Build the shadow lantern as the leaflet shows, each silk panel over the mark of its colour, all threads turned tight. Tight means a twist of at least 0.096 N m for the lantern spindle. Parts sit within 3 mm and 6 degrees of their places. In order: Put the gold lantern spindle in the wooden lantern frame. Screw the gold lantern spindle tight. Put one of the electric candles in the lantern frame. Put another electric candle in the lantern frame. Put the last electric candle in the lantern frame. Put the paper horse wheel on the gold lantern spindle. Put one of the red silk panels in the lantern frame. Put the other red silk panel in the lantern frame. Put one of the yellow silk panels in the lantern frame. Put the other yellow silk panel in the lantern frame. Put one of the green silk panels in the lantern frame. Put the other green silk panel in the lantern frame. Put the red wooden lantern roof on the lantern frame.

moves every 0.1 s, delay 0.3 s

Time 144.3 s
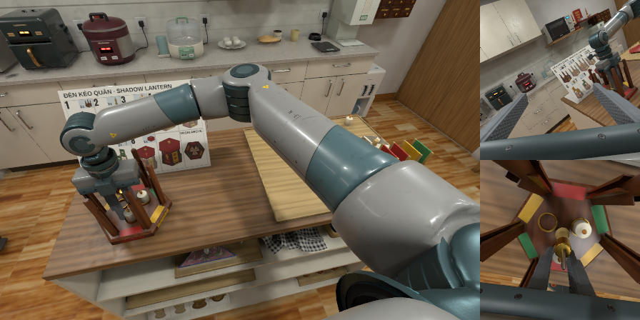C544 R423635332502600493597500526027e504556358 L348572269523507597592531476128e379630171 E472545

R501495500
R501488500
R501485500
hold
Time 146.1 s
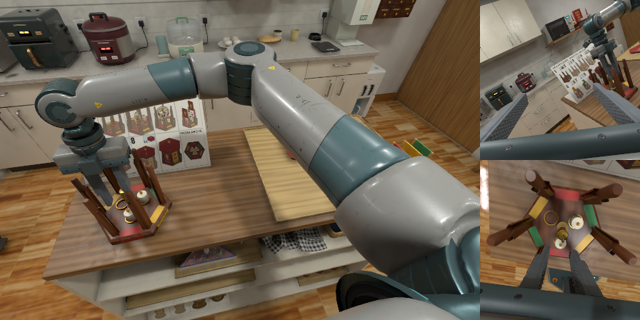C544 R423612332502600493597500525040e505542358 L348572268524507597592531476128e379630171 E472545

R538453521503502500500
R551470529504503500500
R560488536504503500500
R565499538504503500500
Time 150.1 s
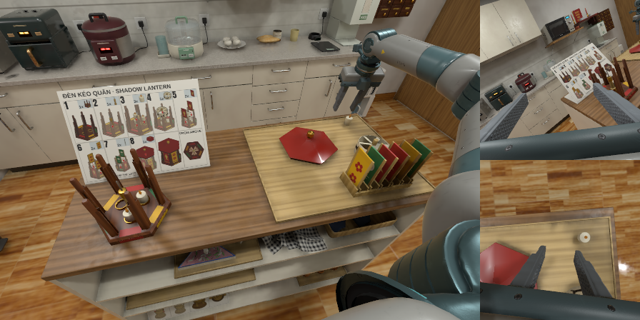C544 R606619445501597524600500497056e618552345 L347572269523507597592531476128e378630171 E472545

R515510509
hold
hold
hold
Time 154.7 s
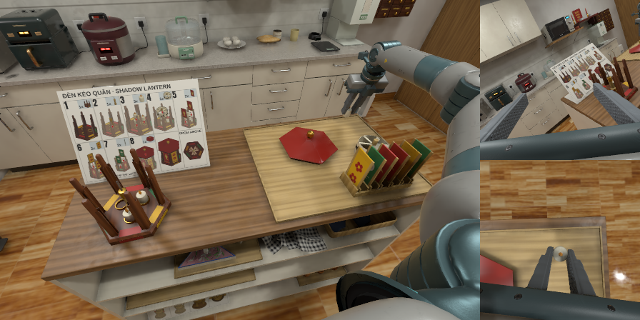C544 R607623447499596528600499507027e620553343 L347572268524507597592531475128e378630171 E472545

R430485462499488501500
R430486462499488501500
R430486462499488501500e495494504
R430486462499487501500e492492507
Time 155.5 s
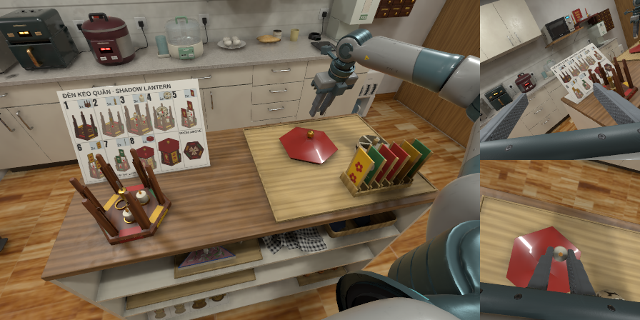C544 R565612425491596527595500533027e623549340 L347572269523507597592531475128e378630171 E472545

R431486463499488501500
R431487462499488501500
R431486463500488500500e470492522
R431486462500488500500e466489523
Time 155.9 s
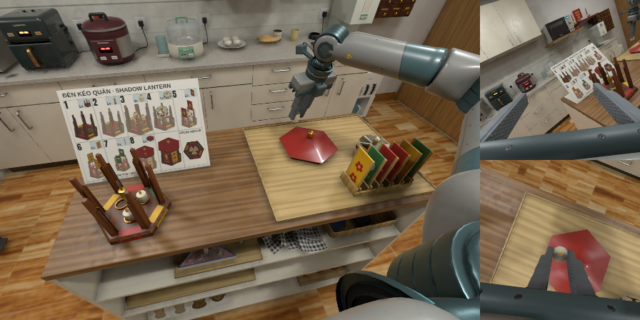C544 R543608413488596525590500545027e617547345 L347572269523507597592531476128e378630171 E472545

R432486462500488500500e461487524
R432486462499488501500
R432486462499488501500
R432486463500488501500
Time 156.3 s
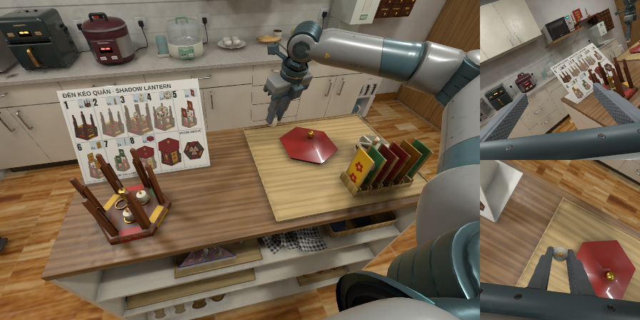C544 R521604402485596523583499556027e607545352 L347572269523507597592531476128e379630171 E472545

R432486463500488500500
R432486462500488500500e445487521
R432486462500488500500e442486519
R432486462500488501500e441485516
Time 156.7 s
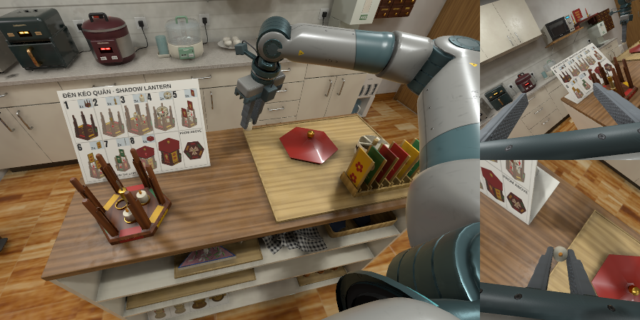C544 R500600391482596521575500566027e593542359 L347572268523507597592531476128e379630171 E472545

R432486463500488501500
R433486463499488501500
R433486462499488500500
R433486462500488500500
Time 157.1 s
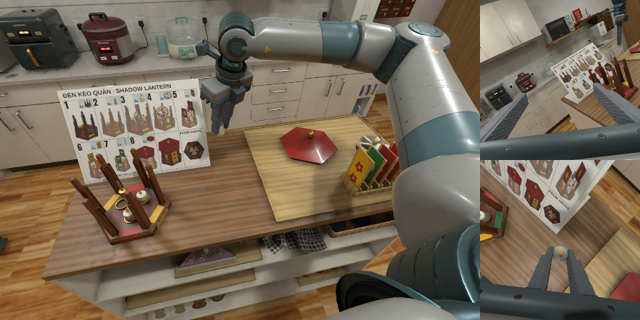C544 R479596379480596518566500575027e575537365 L347572268523507597592531476128e379630171 E472545

R433486463500488501500
R433486462500488501500e432488498
R433486462500488501500
R433486463500488501500
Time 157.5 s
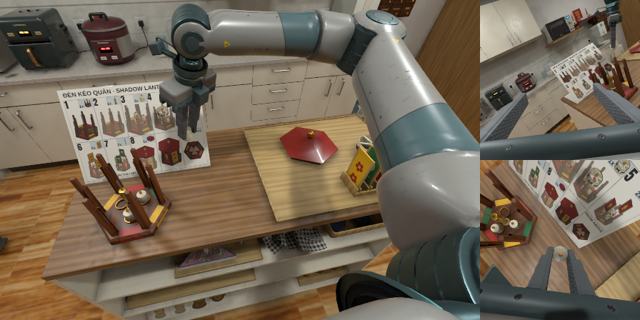C544 R457592368478596515556500583027e554534367 L347572268523507597592531476128e379630171 E472545

R433487463500487501500
R434490463500487501500
R437497465500487501500
R444506468501488501500
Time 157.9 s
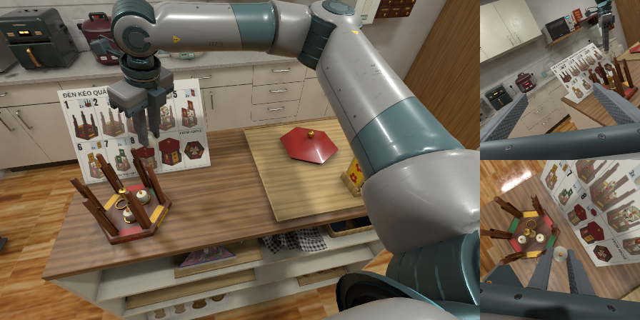C544 R436588356476596512545500589027e533530365 L348572268523507597592531476128e379630171 E472545

R460513477501489501500
R476517485501492501500
R489513493500495501500
hold
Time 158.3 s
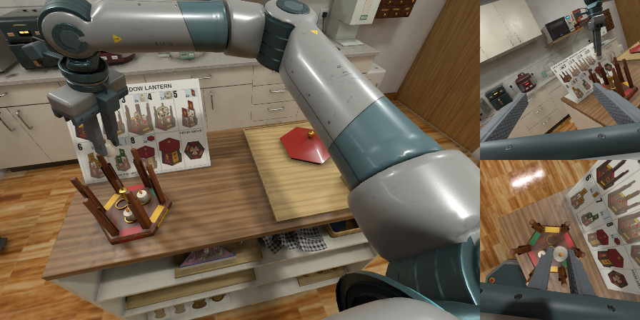C544 R417588346475596508532500595027e515531360 L348572268523507597592531476128e379630171 E472545

hold
R501500499
hold
hold
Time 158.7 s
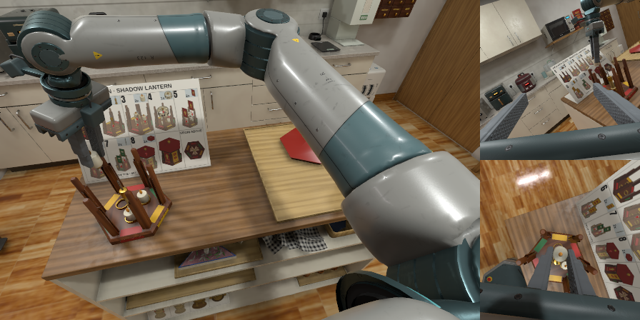C544 R412592343474596507526500596027e512533360 L348572268523507597592531476128e379630171 E472545

hold
hold
R503499500
R504499500
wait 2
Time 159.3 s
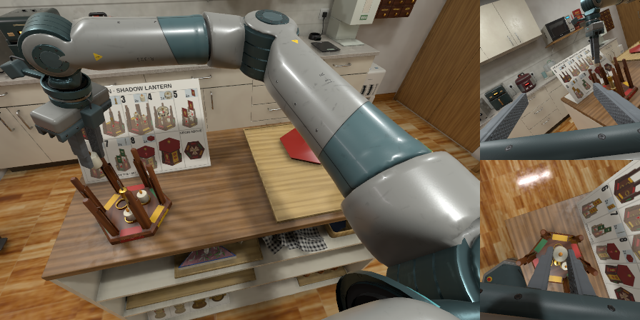C544 R412592343474596507526500596027e512533360 L348572268523507597592531476128e379630171 E472545

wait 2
R501505500
R501512500
R501524500
R501535500
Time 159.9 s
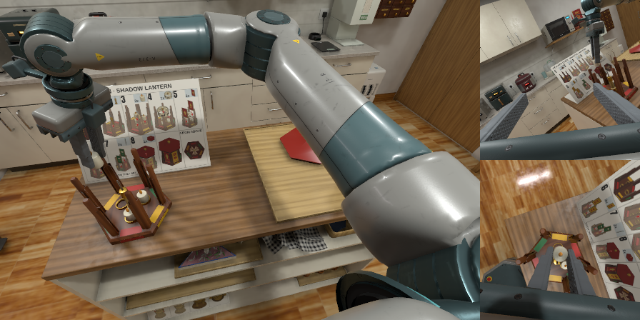C544 R412592343474596507526500596027e513534360 L348572268523507597592531476128e379630171 E472545

R501545499
R501552499e499529503
R502555499e497532502
R502556499e497531501
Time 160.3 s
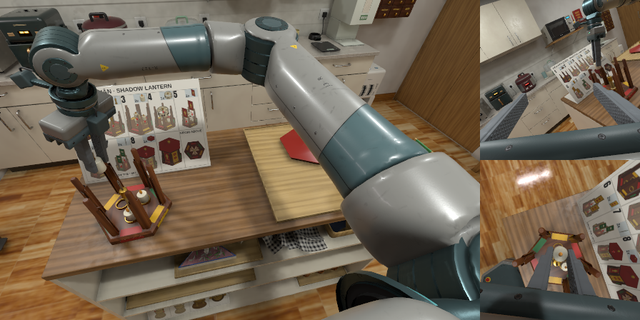C544 R412600344474596507526500596027e512539361 L348572268523507597592531476128e379630171 E472545

R502554499
R501549499
R501539499
R501529499
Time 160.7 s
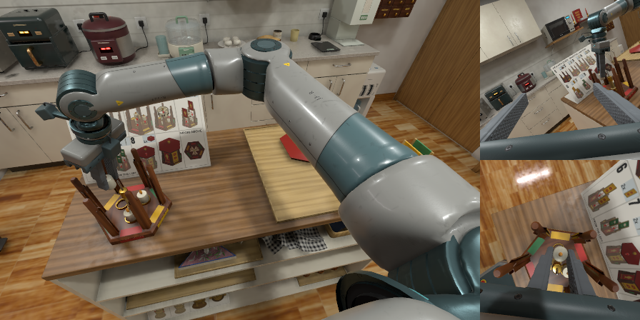C544 R412617343474596507526500596027e512549361 L348572268523507597592531476128e379630171 E472545

R502521500
R502515500
R502512500
R501510500
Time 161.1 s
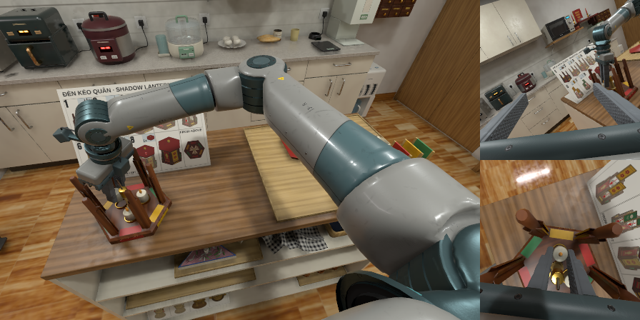C544 R412629343474596507526500596027e512555361 L348571268523507597592531476128e379630171 E472545

R501507499
hold
hold
hold
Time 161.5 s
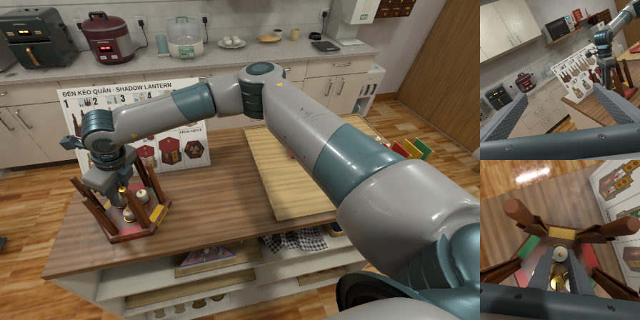C544 R412633343474596507526500596027e512557361 L348571268523507597592531476128e379630171 E472545

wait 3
R501500499
hold
hold
R501500499500500500513
hold
hold
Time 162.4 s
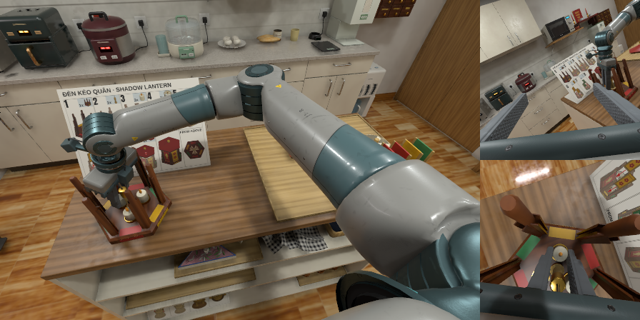C544 R412634343474596507526500596027e511557361 L348571268523507597592531476128e379630171 E472545

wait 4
R501491500
R501482500
R502467499
R502454499
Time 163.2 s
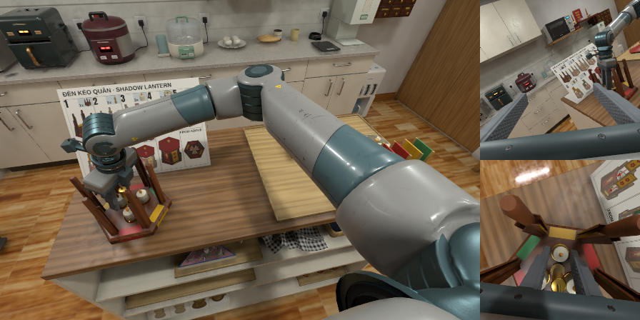C544 R412634343474596507526500596040e511557361 L348571268523507597592531476128e379630171 E472545

R501440499
R501432500
R501426499
R502426500500501500500e501456496
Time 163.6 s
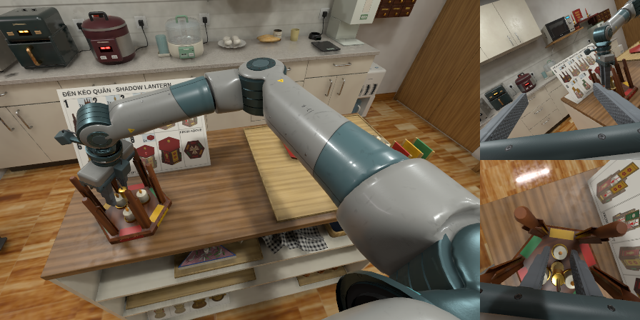C544 R412624343474596507526500596040e512550361 L348571268524507597592531476128e379630171 E472545

R508431502502507500500e502455495
R515439505503513500500e505456495
R528454509505519500500
R539468514506522500510
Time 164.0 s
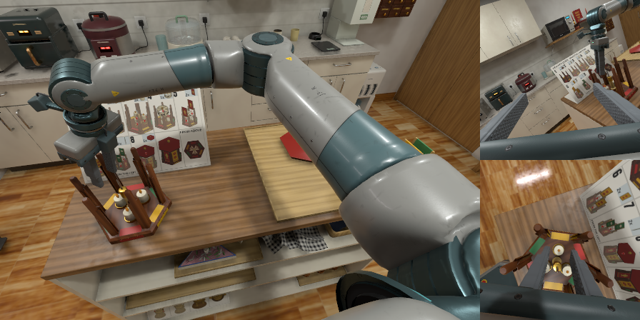C544 R412602343474596508527500596040e513537361 L348571268524507597592531476128e379630171 E472545

R552482518507524499500
R560492520507525499500
R567500522507525499500
R571505523507525499500
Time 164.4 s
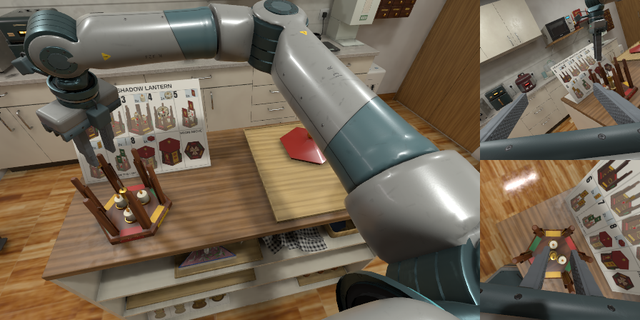C544 R420589347476595518545495589050e519527361 L348572269524507597592531476128e379630171 E472545

R574508523507525500500
R575509523507525499500e547497506
R576510523507525499500e548499505
R576510523507525499500e546499503
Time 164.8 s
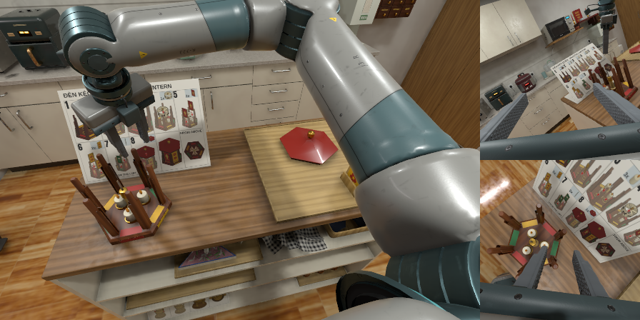C544 R440589354483594531567488573050e534524364 L348572268524507597592531475128e379630171 E472545

R576510523507525499500e547502502
R577510522507525499500e547504501
R577510522507525499500e547505499
R577510522507526499500
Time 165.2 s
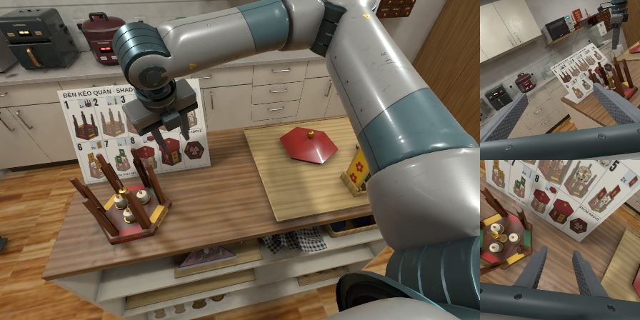C544 R463592361492591541584484551050e549524365 L348572268524507597592531475128e379630171 E472545

R577510522507526499500
R576510521507525499500
R577510521507525499500e547503491
R577510521507525499500e547497488
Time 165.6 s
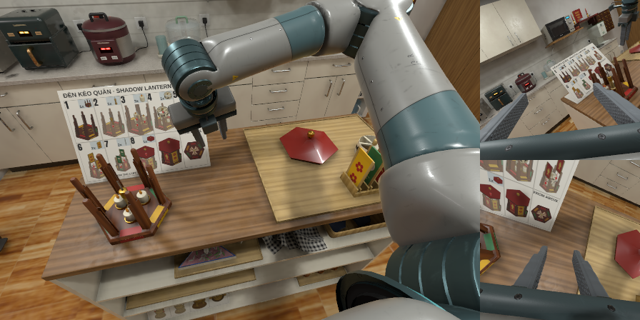C544 R487595368505587548595481525050e565526365 L347572268524507597592531475128e379630171 E472545

R577510521507525499500e548501487
R577509520507525499500e548507486
R577510519507525499500e548515486
R577509520508525499500e548516484
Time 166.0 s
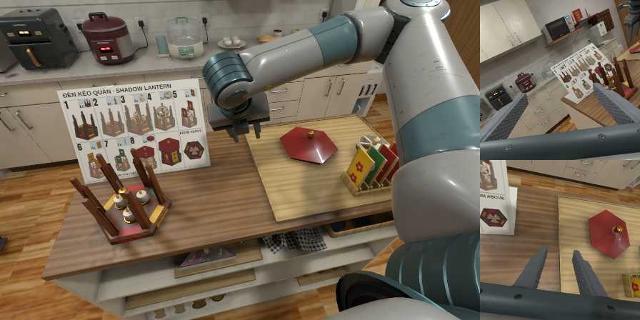C544 R510598375519584552598479498050e580527361 L347572268524507597592531475128e379630171 E472545

R576510519508525499500e547518483
R576510519508525499500e546519481
R576510518507525500500e545518478
R576510518507525499500
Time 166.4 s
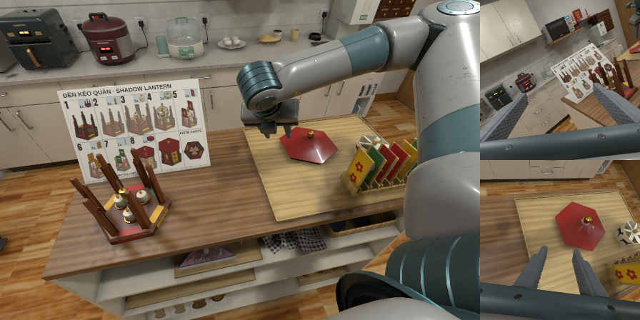C544 R534602382533580551593480470050e596532357 L347572268524507597592531475128e379630171 E472545

R576509518507525499500
R576509518508525499500
R576509518508525499500
R576510517508525499500e532514476
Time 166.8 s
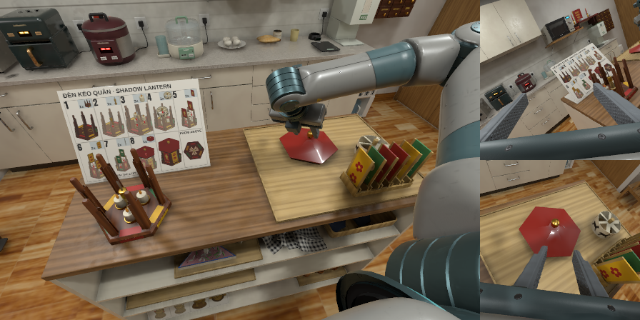C544 R557605388546576546582483445050e610538349 L347572269524507597592531475128e379630171 E472545

R575510517508525499500
R574510517508525500500
R573511517508525500500
R572512516507525500500
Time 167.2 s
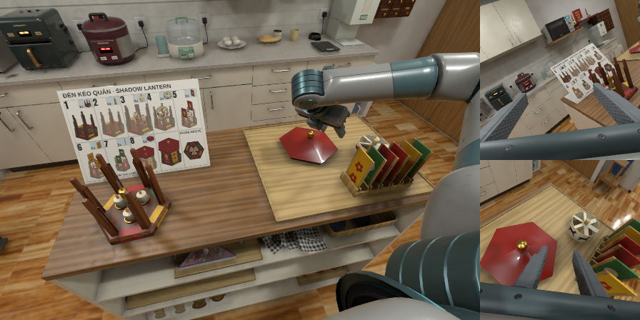C544 R580608394558572537563488424050e621543342 L347572269524507597592531475128e378630171 E472545

R566513514507523499500
R557513512506521499500
R541513508506516499500
R527512505504512499500
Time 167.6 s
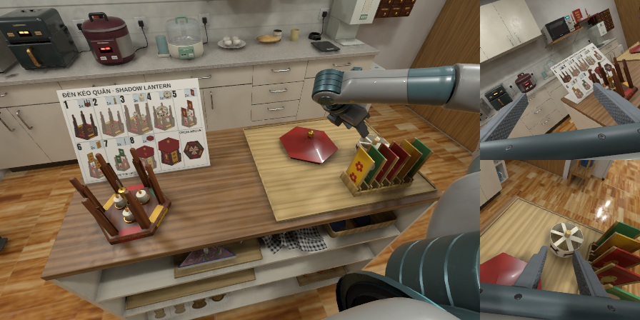C544 R603612400567570525540495409050e627547336 L347571269524507597592531475128e378630171 E472545

R514508502503507500500
hold
hold
R500500499
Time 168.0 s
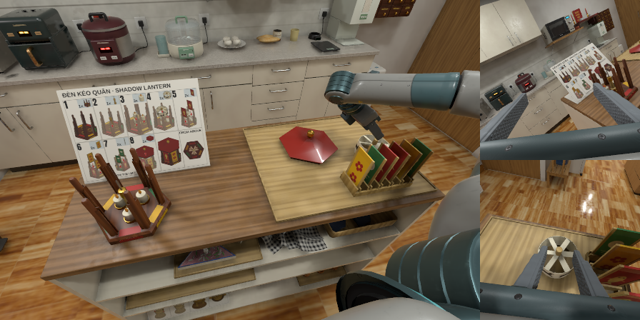C544 R616616403571568516523499403050e628549335 L347571269523507597592531475128e378630171 E472545

hold
hold
hold
hold
R499499499
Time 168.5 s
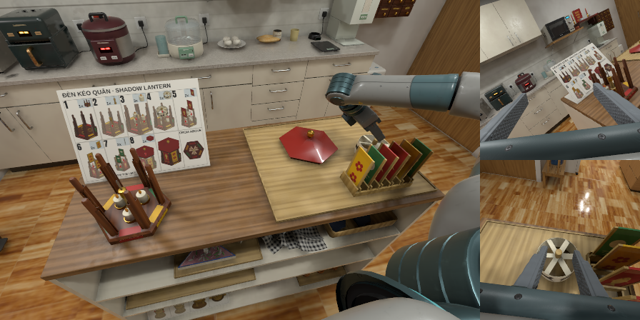C544 R617617403571568516521500402050e628549335 L347571269523507597592531475128e378630171 E472545

hold
hold
R499499499
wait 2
R503503500500500500484
R507509501
R513517502
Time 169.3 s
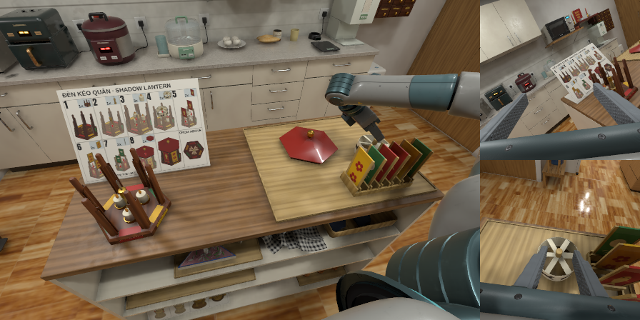C544 R616617403571568516521500402050e628549336 L347571269523507597592531476128e378630171 E472545

R517523503
R517523503
R514520502
R509513500
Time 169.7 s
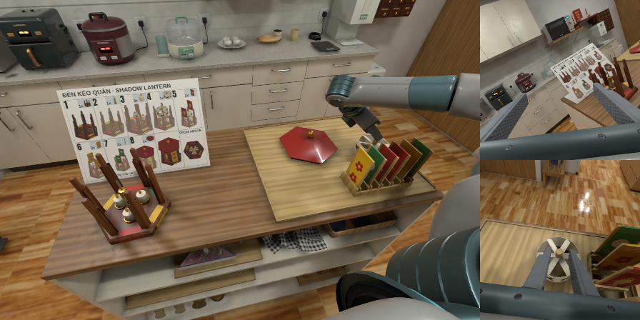C544 R619621403571568515521500402034e628550335 L347571269523507597592531475128e378630171 E472545

hold
hold
hold
hold
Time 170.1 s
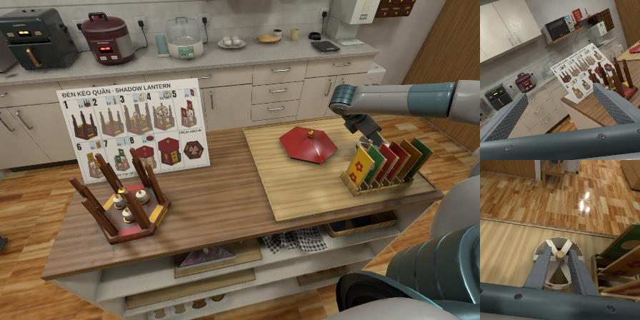C544 R623627404572568515521500402034e629551335 L347571269523507597592531475128e378630171 E472545

R500499500500500500477
hold
hold
R500499499
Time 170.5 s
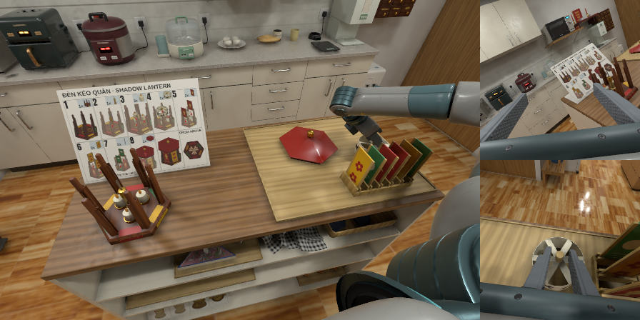C544 R623627404571568516521500402016e629551335 L347571269523507597592531475128e378630171 E472545

hold
R500499499500500500495
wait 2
R500491499
R499482499500498500500
R497466499500495500500
R493453499500490500500
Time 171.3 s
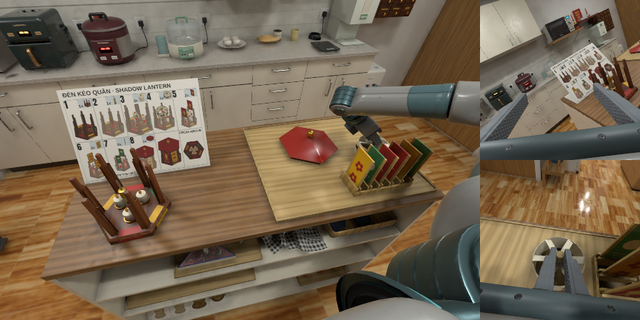C544 R623627404572568515521500402015e628551335 L347571269523507597592531476128e378630171 E472545

R483443499501486500500e512492485
R472440497500482499500e510491488
R456446494500481499500e502489497
R443456491500480499500e494488506
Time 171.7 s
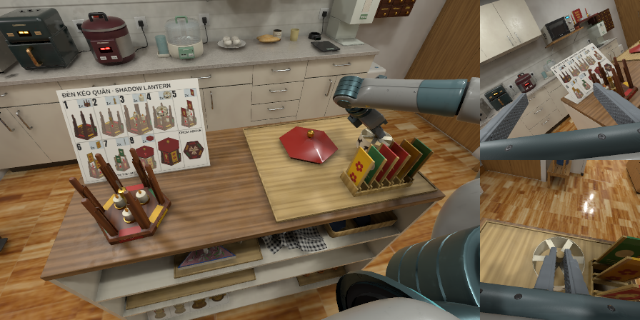C544 R621615404569569522530500404015e632550331 L347571269524507597592531475128e378630171 E472545

R433469489500481500500
R428479487500482500500
R426485486500483500500
R425488485500484500500
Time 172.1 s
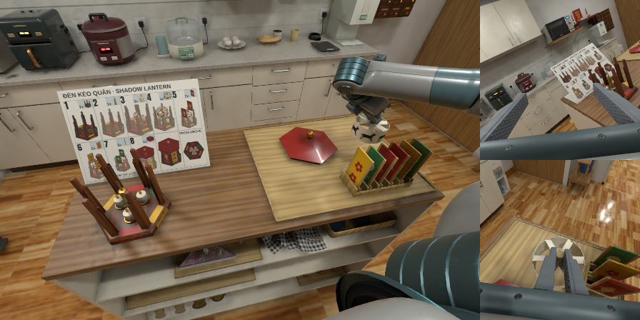C544 R605600403564568536549500413015e632547331 L347572269523507597592531476128e378630172 E472545

R424489484500484500500e465481532
R424490483499483500500e462479532
R423489482499483500500e457478533
R424489481499483501500e454474531
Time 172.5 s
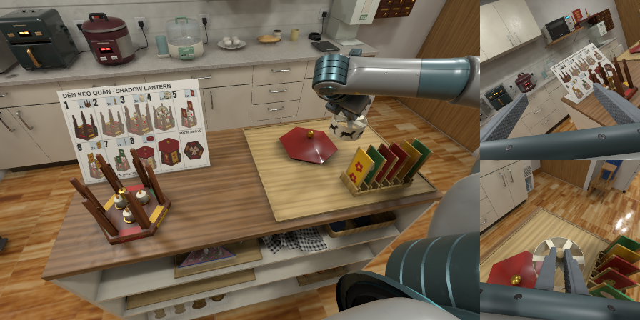C544 R582596398556568547564500423015e624543339 L347572269523507597592531476128e378630171 E472545

R424489481499483501500e448469530
R424489480500483501500e443460527
R425489480500483500500e441460525
R425489479500483500500e437458521
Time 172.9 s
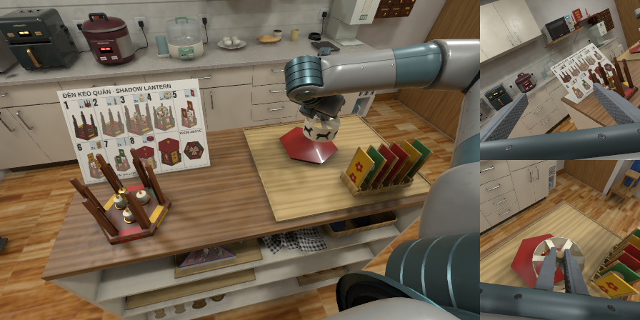C544 R558593393547568557577500436015e610535349 L347572269523507597592531476128e378630171 E472545

R425489478499483500500e436459517
R426489477499483500500e435464514
R426488476499483501500e435471511
R426489475499483501500e436475509
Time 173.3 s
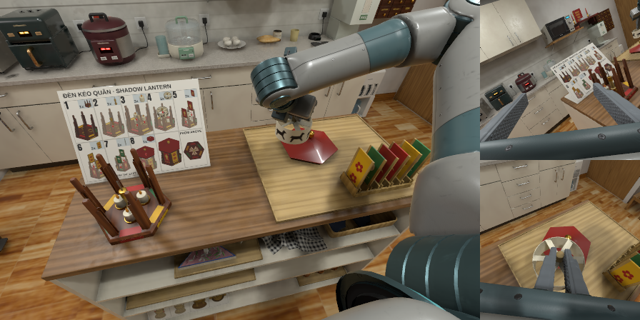C544 R534590387536567565588500452015e591522356 L347572269523507597592531476128e379630171 E472545

R426488475499483501500e434468502
R426489475500483501500e434468498
R427488474500483500500e436473496
R427489473500483500500e439481496
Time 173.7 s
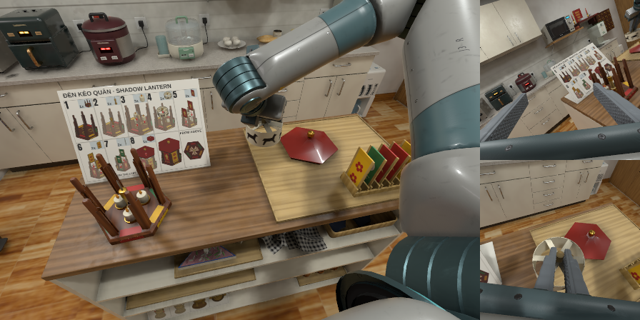C544 R511586380523568569595500468015e571513359 L347572269523507597592531476128e379630171 E472545

R427488472500483501500e441486495
R427489472500483501500e443488493
R428489471500483501500e445490491
R428489470500483500500e447492491
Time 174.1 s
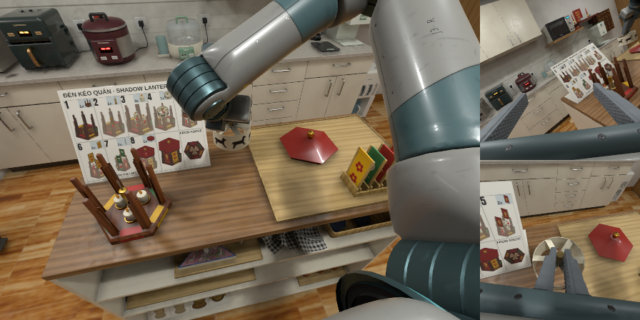C544 R488582372511568573599499486015e551504358 L347572269523507597592531476128e379630171 E472545

R428488469500482501500e449493488
R428488468500482501500e450494487
R428489468500482501500e452495485
R429489467500483501500e453497484
